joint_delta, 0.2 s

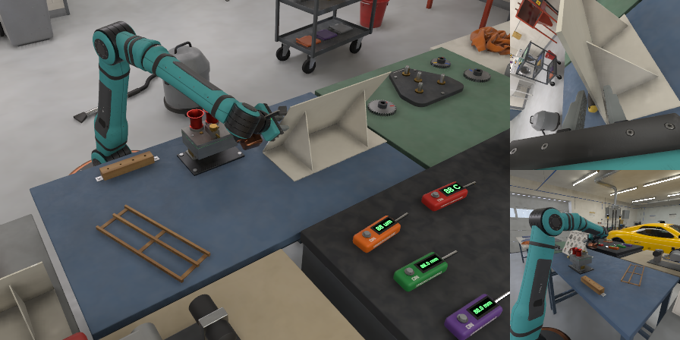R joints -41 13 90 61 84 113, 479 627 175, -58 65 -49, 80 34 -50, 28. Base. Camera 1762 331 1030, -77 12 -62, 16 99 0

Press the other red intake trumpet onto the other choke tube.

R500501499500500501473 B500500500
